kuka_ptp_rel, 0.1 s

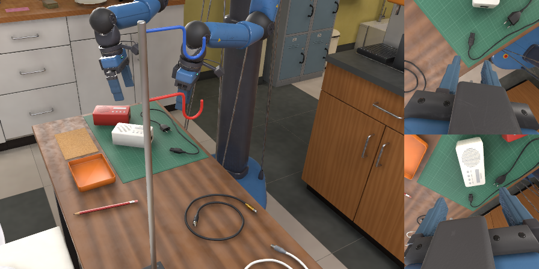R joints -13 26 71 12 -100 78, 557 -54 202, -9 19 -98, -89 -45 0, 94. L joints -6 8 96 9 -100 -63, 495 137 193, 5 -16 -98, -95 -32 0, 39. Torso joints 845. Base. Camera 1334 776 748, -70 -47 -54, -57 82 3

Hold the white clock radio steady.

; hold
